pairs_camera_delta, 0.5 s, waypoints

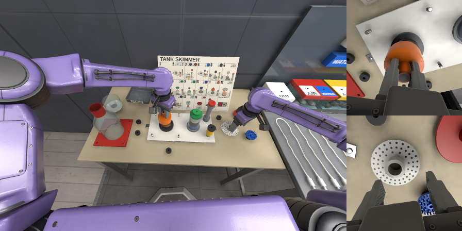R 333 55 647, 0 58 82, 88 -38 27, 71. L -43 -8 610, 0 58 81, 85 43 -31, 21. Base. Head -3 54. Camera 1386, 0 -59 -81

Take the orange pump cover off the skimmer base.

R: position x=+68 y=+22 z=-34 rotation rx=-0.2 ry=+0.0 rz=+0.0 | L: position x=-99 y=-49 z=+35 rotation rx=-0.1 ry=-0.1 rz=+0.0 grip=-21 | base forward=+0 left=+0 turn_left=+0.0
